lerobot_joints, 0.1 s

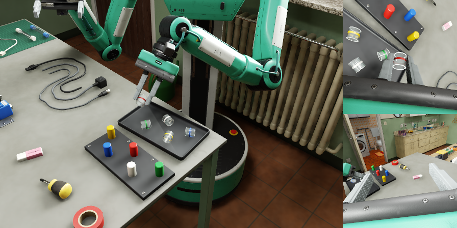R joints -3 21 47 143 -108 70 -20, 443 -406 252, 95 30 -7, 31 -95 9, 110. L joints 44 -2 -50 101 17 -89 -123, 607 -131 90, 57 -36 -74, -15 -93 34, 24. Torso joints 657. Camera 1298 46 614, -77 -11 -63, -14 99 0
{"right_j1.pos": -3.2, "right_j2.pos": 21.2, "right_j3.pos": 47.2, "right_j4.pos": 143.5, "right_j5.pos": -108.2, "right_j6.pos": 70.4, "right_j7.pos": -20.4, "right_grip.pos": 100, "left_j1.pos": 43.6, "left_j2.pos": -1.7, "left_j3.pos": -49.6, "left_j4.pos": 101.3, "left_j5.pos": 16.5, "left_j6.pos": -89.5, "left_j7.pos": -122.5, "left_grip.pos": 22, "t1.pos": 657.0}

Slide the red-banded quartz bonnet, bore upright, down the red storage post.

{"right_j1.pos": -3.2, "right_j2.pos": 21.2, "right_j3.pos": 47.2, "right_j4.pos": 143.5, "right_j5.pos": -108.2, "right_j6.pos": 70.4, "right_j7.pos": -20.4, "right_grip.pos": 100, "left_j1.pos": 44.5, "left_j2.pos": -4.7, "left_j3.pos": -45.9, "left_j4.pos": 97.4, "left_j5.pos": 17.6, "left_j6.pos": -93.0, "left_j7.pos": -118.2, "left_grip.pos": 18, "t1.pos": 657.1}
